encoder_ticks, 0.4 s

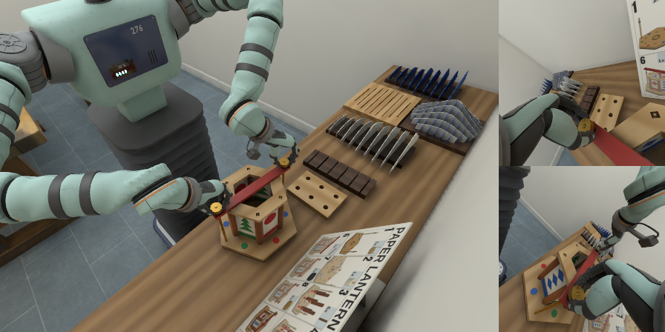R joints 68 50 -70 91 120 -59 -26, 479 -87 200, 0 2 -100, 7 100 2, 19, tips 12 22 104, 20 53 105, 5 53 105. L joints 107 29 -119 91 112 -92 173, 502 127 201, 0 0 -100, -46 -89 0, 19, tips 13 -27 104, 20 -58 105, 5 -60 105. Torso joints 330. Base. Camera 785 -234 689, -51 44 -74, 70 71 -7
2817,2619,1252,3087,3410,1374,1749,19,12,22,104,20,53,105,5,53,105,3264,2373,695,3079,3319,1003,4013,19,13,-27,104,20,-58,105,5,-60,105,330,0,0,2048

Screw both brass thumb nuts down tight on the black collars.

2818,2620,1251,3089,3408,1376,1752,4,17,52,91,17,37,99,4,39,98,3262,2389,700,3104,3275,1018,3984,3,15,-52,93,19,-43,101,4,-47,101,330,0,0,2048
